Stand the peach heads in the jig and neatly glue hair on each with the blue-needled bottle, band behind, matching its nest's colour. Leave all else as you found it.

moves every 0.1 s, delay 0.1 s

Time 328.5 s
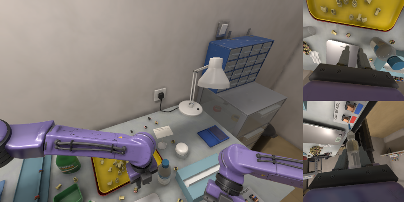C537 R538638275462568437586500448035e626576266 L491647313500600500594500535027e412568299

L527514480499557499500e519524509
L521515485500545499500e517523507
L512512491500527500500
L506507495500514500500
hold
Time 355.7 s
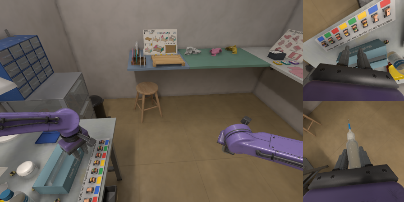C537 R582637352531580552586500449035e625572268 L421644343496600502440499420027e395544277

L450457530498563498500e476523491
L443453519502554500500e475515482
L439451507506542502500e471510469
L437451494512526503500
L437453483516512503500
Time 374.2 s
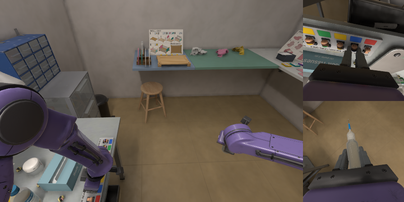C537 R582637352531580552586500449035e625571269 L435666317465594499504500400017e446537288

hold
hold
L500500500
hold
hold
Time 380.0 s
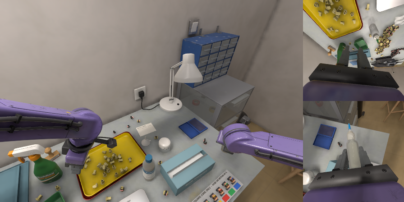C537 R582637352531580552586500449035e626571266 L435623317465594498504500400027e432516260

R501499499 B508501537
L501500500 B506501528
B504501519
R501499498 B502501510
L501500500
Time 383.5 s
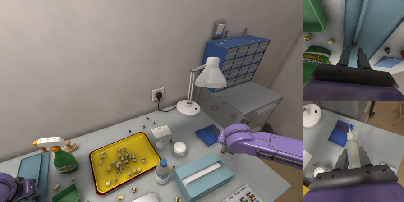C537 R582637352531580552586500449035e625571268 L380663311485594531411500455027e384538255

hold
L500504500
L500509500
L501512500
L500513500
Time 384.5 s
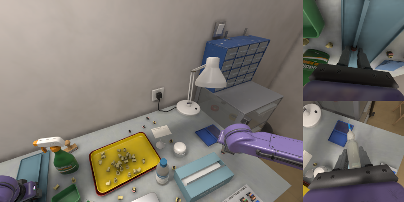C537 R582637352531580552586500449035e625571268 L380668311485594531411500455027e379543254

L500500500500500500487
hold
hold
hold
L500500500500500500496
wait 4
L501500499
hold
hold
hold
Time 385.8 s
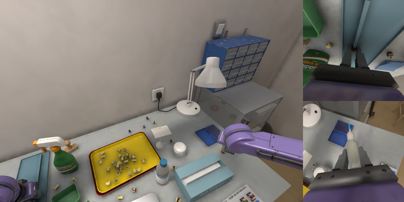C537 R582637352531580552586500449035e625571268 L380668311485594531411500455017e379543254

hold
L500496500
L500491500
L500484500
L501479500500498500500
L505474500500493500500
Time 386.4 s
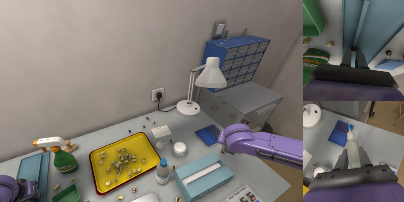C537 R582637352531580552586500449035e625571268 L380666310485594531411500455017e381541254

L510471499500485500500e531470504
L518464498500472500500e541465506
L525459496500459500500
L530461495500447500500
L533468493500440500500
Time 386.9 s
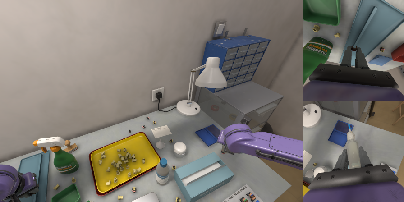C537 R582637352531580552586500449035e625571269 L385654310478594526424500435017e394528255

L536474493500436500500e552481519
L541475493500434500500e546486515
L549471492500435499500e542488508
L558466492500439499500e541488501
L565461493500453499500e539487492
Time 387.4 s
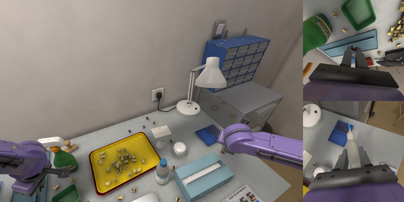C537 R582637352531580552586500449035e625571268 L399642308465594501498501400017e415520261

L569459494499470499500e544485484
L568458497499494499500e538485475
L563460498499514499500e516488472
L551471500499526499500e496493477
L537483501499529499500e484498486
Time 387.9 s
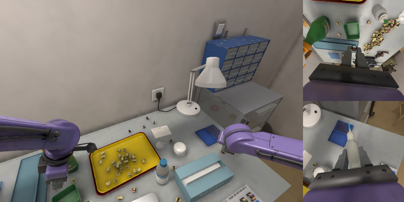C537 R582637352531580552586500449035e625571268 L424626306467594489534501406017e430514255

L521493502500522499500e486500494
hold
hold
hold
hold
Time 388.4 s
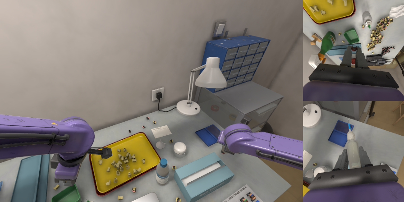C537 R582637352531580552586500449035e625571268 L434622306466594497508500400017e426513251

hold
B500500498
B498500492
B496500483
B494500473
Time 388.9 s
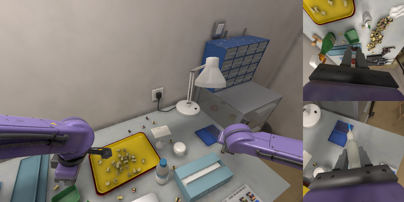C537 R582637352531580552586500449035e625571268 L434622306466594498508500400017e426513251

R501499498 L501499499 B492500465
R501500499 L501500500 B489500456
R501500499 B487501448
L501500500500501500500 B486501440
B485501434
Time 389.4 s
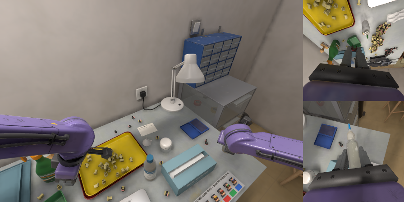C537 R582637351531580552586500449035e625571268 L434622306466594497508500400017e426513251

R501499499 B483501429
B482501423
B481501418
B480502415
B479502412
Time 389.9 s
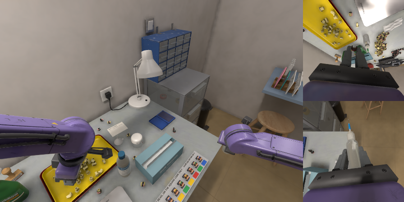C537 R583637351531580552586500449035e625572268 L434622306466594498507500400017e426513252

R500500499 B479502411
B479502412
B479502412
B480502414
R500499500 B481502416
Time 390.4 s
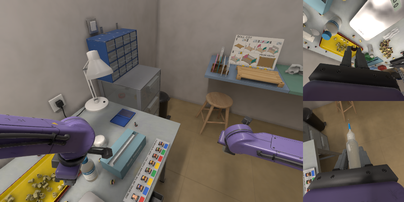C537 R583637351531580552586500449035e625572268 L434622306466594498507500400017e426513252

L500500500 B481502420
B482502424
B483502430
B485501436
L499500500 B487501443
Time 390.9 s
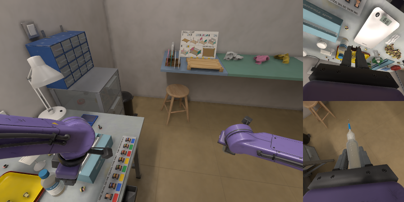C537 R583637351531580552586500449035e625572268 L434622306466594498507500400017e426513252

R498500501 B489501450
B490501457
L499500500 B492501466
B494501475
B497501484
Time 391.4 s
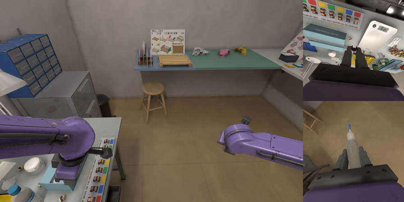C537 R582637351531580552586500449035e625572268 L434622306466594498507500400017e426513252

R498500501 L498501500500499500500
hold
hold
hold
hold
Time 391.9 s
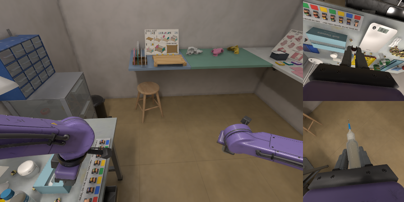C537 R582637351531580552586500449035e625571268 L434622306466594498508500400017e426513251

L500511499 B500500500
L500525499
L499548499e515511536
L499566499e523519551
L499578498e539527559
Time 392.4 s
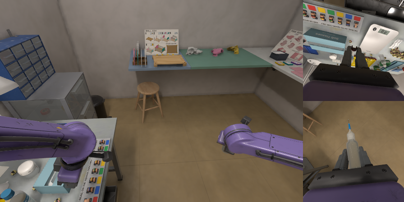C537 R582637352531580552586500449035e625571269 L433628306465594497508500400017e429515256

L499581498500501499500e549535560
L499570497e547536550
L500555498e536532538
L500533498e522521523
L500517499501501500500e511511511
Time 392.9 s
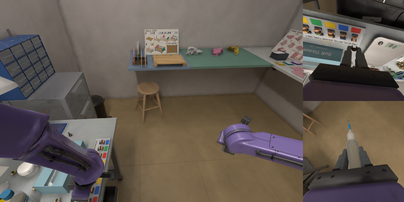C537 R582637351531580552586500449035e625571268 L433656305466594497508499400017e444526277

Le504504504
hold
hold
hold
L499504500
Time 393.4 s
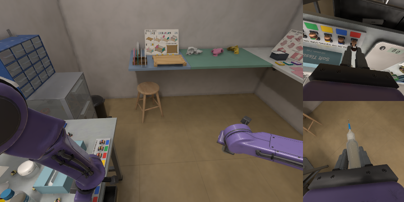C537 R582637352531580552586500449035e625571268 L433661305466594498507500400017e447529280

L499508500
L499511500
L500510500
L500508500
L501507500
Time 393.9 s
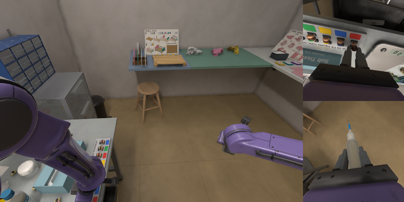C537 R582637352531580552586500449035e625571268 L433663305465594498507500400017e449531282

L501509500
L500511500
hold
L500508500
hold
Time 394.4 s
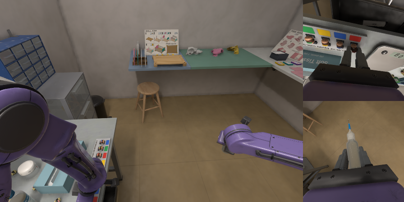C537 R582637352531580552586500449035e625571269 L433666305465594498507500400017e451534284

hold
hold
hold
hold
L501501500500500500490
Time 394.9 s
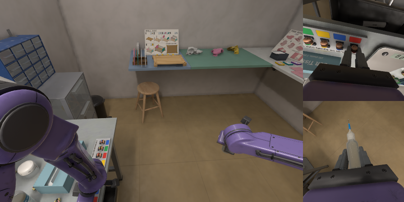C537 R582637352531580552586500449035e625571268 L433667305466594498507500400017e451534284

L501502500
hold
hold
hold
hold
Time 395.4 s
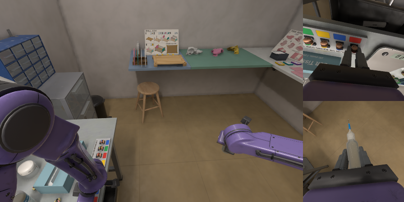C537 R582637352531580552586500449035e625571269 L433667305465594498507500400017e451534284

hold
L499502500
L498502499
L497502499
hold
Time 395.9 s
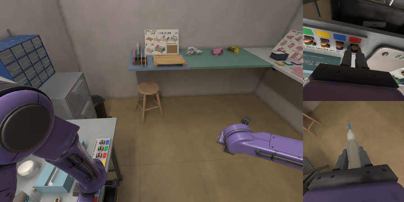C537 R582637352531580552586500449035e625571269 L433667305465594498507500400017e451534284

hold
hold
L500502500
L502502500
hold
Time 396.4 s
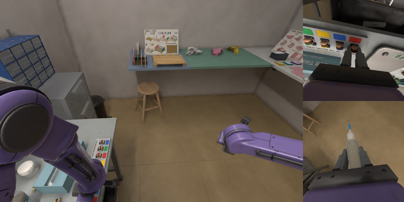C537 R582637352531580552586500449035e625571269 L433667305466594498507500400017e451534284

L503502500
hold
hold
hold
L500500500500500500500
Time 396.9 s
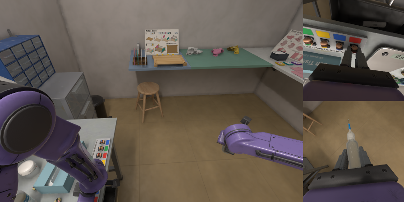C537 R582637352531580552586500449035e625571269 L433667305465594498507500400017e452534284

hold
hold
hold
hold
hold
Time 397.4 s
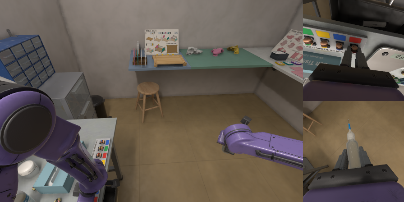C537 R582637352531580552586500449035e625571268 L433667305465593498507500400017e452534284

hold
hold
L500500500500500500510
hold
hold
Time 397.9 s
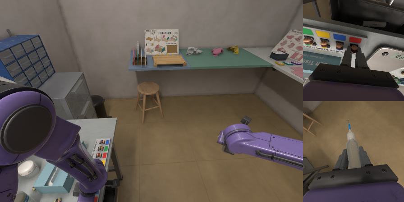C537 R582637352531580552586500449035e625571268 L433667305465594498507500400026e452534284

hold
L500499500
L501496500
L502491500500500499500
L502486500
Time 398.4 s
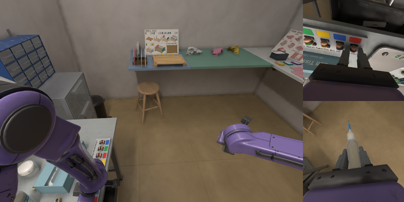C537 R582637352531580552586500449035e625571268 L433667305465594498507500400027e452534284

L501482501
L499483507500500497500
L499484517500499494500
L498483532500500489500e444493498
L498480545501500485500e429497498
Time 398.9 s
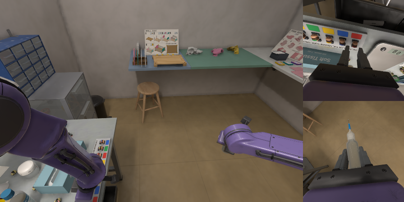C537 R582637352531580552586500449035e625571269 L433661307467595498507500400027e446529281

L497477553501500482500
L496476553501499482500
L497479545501500484500
L498484535501500488540
L499490521501500493540
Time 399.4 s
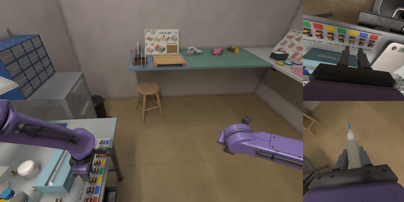C537 R582637352531580552586500449035e625571268 L433652325489599499507499400027e419530280

L499495510501500497540
L500498503501500499527
hold
hold
hold
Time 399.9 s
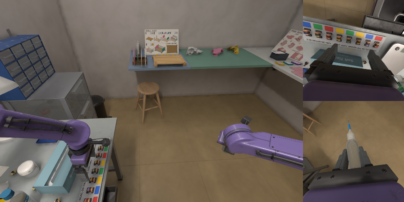C537 R582637352531580552586500449035e625571268 L432650331495600500507500400094e414532279

hold
R490501494500509500500 L500474500e492491486
R479502487500519500500 L500449500e489481471
R461504476500535501500 L500426500e487474459
R446505466500548500500 L499423499e491476458
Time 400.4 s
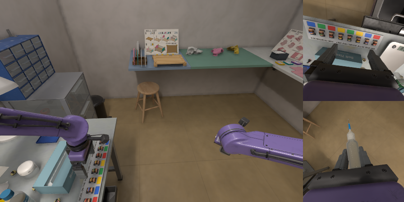C537 R578638349536580548580500440035e623569272 L432641331495600500507501400094e412530276

R434507459499557500500 L499441499
R427508455499563500500 L499466500
R423508453499565501500 L499486500
R420508452500566501500e397479535
R418508451500566501500e410491523
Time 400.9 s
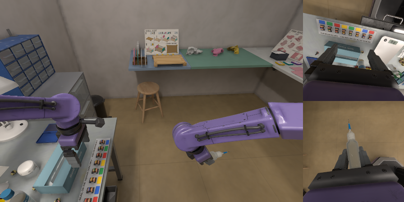C537 R554641334559581509515500401035e589550298 L433623331495600500507500400094e410523264

R416508451500566501500e424499515
R414509452500566502500e438504510 L501500500
R413509454501566502500e451507506
R411509455501567502500e463508504
R411509457501567502500e473508502
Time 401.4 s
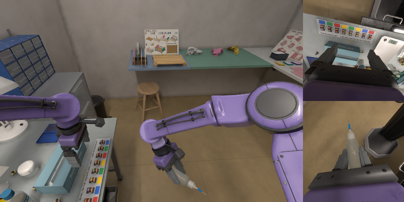C537 R521644315544581462434501425035e559549305 L433623331495600500507500400094e410523265

R410508458501567502500e481505501
R409508460501567502500
R409508462501566502500
R411508465501565502500
R424506472501557502500
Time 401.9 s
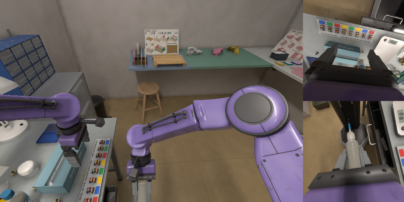C537 R486648298499582443400501504035e549550305 L433623331495600500507500400094e410523265

R440505479501546501500
R463502488501529501500
R480501495500516501500
hold
hold
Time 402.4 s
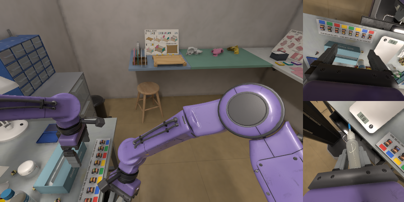C537 R467650291472583451414501551035e543547302 L433623331495600500507500400094e410523265

hold
hold
B500500502
B498500508
B496500518
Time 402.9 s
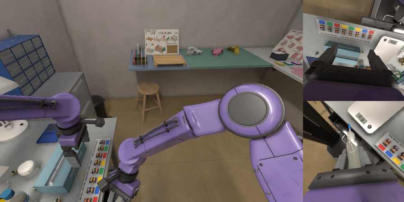C537 R467650291471582452415500552035e543547302 L433623331495600500507500400094e410523265

B493500530
L498499498 B492500541
B489500550
R499500499 B488499559
L499500499 B486499567
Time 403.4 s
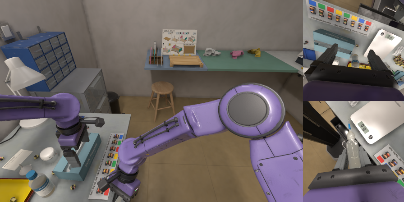C537 R467650291471582452415500552035e545547302 L432623331495600500507500400094e411523267

B485499574
B483499578
B482499582
R500499499 B481499586
R500499499500499500500 B481498588
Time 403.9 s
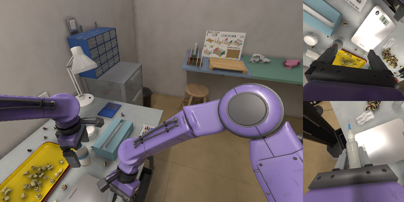C537 R467650291471583452414500552035e545547302 L432623330495600500507500400094e411523268

L500500499 B481498589
B482498587
B482498584
B483499580
L501499500 B484499575
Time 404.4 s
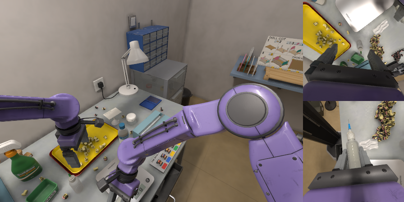C537 R467650291471583451414500551035e545548302 L432623330495600500507500400094e411523268

B485499568
B486499562
B488499553
L502500500 B491499544
R501500501 L502500501 B493499533
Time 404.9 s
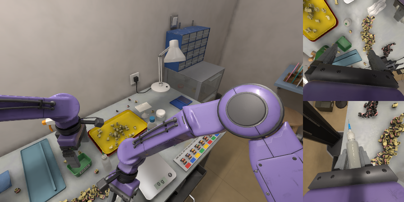C537 R467650291471583451414500551035e544548302 L432623331495600500507500400094e411523266

B495500522
R502500501500501501500 B497500511
L502500501
hold
hold
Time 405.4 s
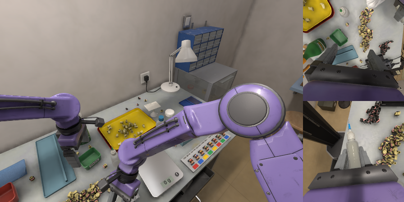C537 R467650291471582452414500552035e543547303 L433623331495600500507500400094e410523265

L500500500
hold
hold
hold
R500501500
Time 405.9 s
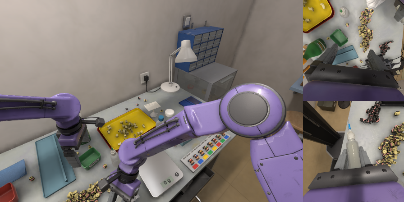C537 R467650291470582452414500552035e544547303 L433623331495600500507500400094e410523265

R500510500
R499521500500501500500
R499531500
R499537500
R500536500
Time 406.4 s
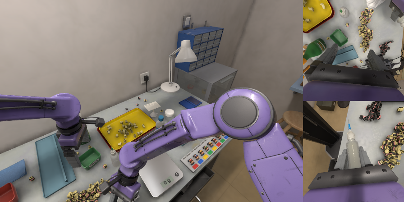C537 R467656291470582452415500552035e542551304 L433623331495600500507500400094e410523265

R500533500
R500526500
R500520499
R500513500
hold
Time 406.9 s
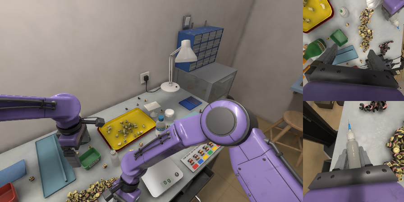C537 R467667291470582452415500553035e538559307 L433623331495600500507500400094e410523265

R500504500
R500501500
hold
hold
R500500500500500500526
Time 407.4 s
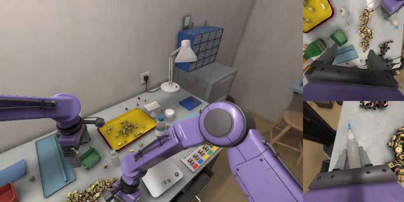C537 R467669291470582452415500553035e538560307 L433623331495600500507500400094e410523265

hold
hold
hold
hold
hold
